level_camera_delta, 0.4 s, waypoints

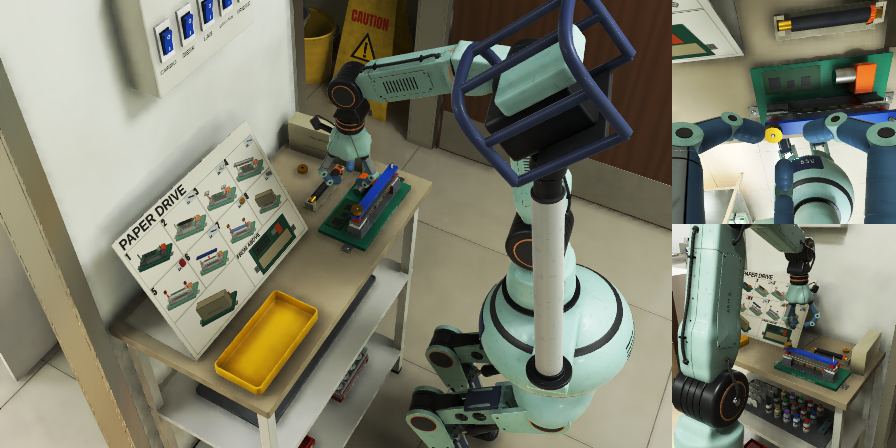R 23 1122 1206, -1 100 1, 92 0 40, 38, tips 0 -27 132, 24 13 133, -24 14 132. Base. Camera 1272, 0 72 69, 100 0 0

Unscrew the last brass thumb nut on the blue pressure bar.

R520550465499554499501t500500500i500500499m500500499 B501501500
